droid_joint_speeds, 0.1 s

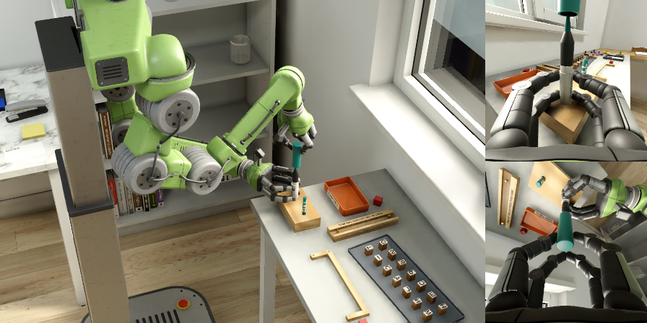R joints -14 -30 81 77 135 138 19, 472 -62 227, 28 21 -94, -60 80 0, 17, tips 18 -17 146, 18 16 146, -18 5 146, -18 -5 146. L joints -15 -17 9 80 124 -51 -14, 457 -68 67, 58 -82 0, -82 -58 0, 12, tips 19 14 145, 18 -14 145, -18 -14 145, -18 14 146. Torso joints 726. Base. Camera -183 -1490 1382, 25 75 -61, 95 -33 -1

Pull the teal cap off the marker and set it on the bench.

[-0.01, 0.00, 0.11, -0.05, -0.09, 0.12, -0.07, 0.98, 0.000, 0.000, 0.000, 0.000, 0.000, 0.000, 0.000, 0.000, 0.000, 0.000, 0.000, 0.000, 0.00, 0.00, 0.00, 0.00, 0.00, 0.00, 0.00, 1.00, 0.000, 0.000, 0.000, 0.000, 0.000, 0.000, 0.000, 0.000, 0.000, 0.000, 0.000, 0.000, 0.000, 0.000, 0.000, 0.00]
